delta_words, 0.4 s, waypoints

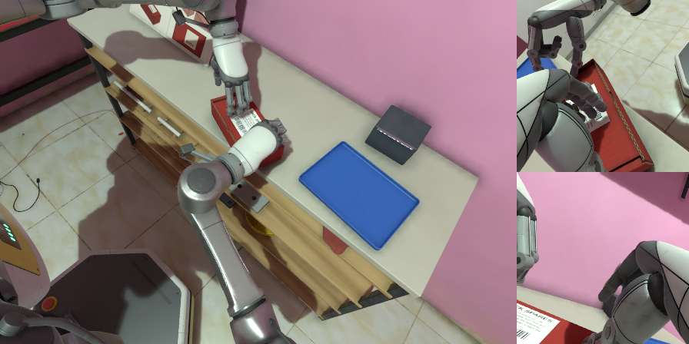R 75 512 426, 43 65 63, 61 -72 33, 31, tips 12 13 135, 16 74 135, 7 47 81, -11 43 72. L -43 516 551, -10 99 12, -48 -15 86, 83, tips 11 -2 133, 25 -100 136, 6 -101 136, -12 -101 131. Base. Camera 1372, 7 84 53, 100 -9 0

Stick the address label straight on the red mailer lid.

R right 6 down 18 near 6 tipaway 0 close 13t502514499i500500500m500500500r500500500 L right 40 down 6 near 46 cw 3 open 1t500500500i501500500m500500500r500500500 B501500500
